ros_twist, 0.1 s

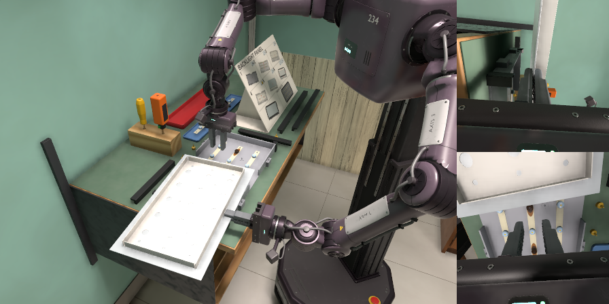R 501 -126 123, 1 0 -100, 74 -68 0, 26. L 542 133 68, 80 -60 0, 0 0 100, 1. Base. Camera 723 747 755, -23 -77 -59, -96 29 -1

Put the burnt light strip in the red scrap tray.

right_twist: {linear: {x: -0.018, y: 0.009, z: -0.002}, angular: {x: 0.00, y: 0.00, z: 0.00}}
right_gripper: {position: 0.026}
left_twist: {linear: {x: 0.079, y: 0.189, z: 0.002}, angular: {x: 0.01, y: 0.01, z: 0.31}}
left_gripper: {position: 0.000}
cmd_vel: {linear: {x: 0.000, y: 0.000}, angular: {z: 0.00}}
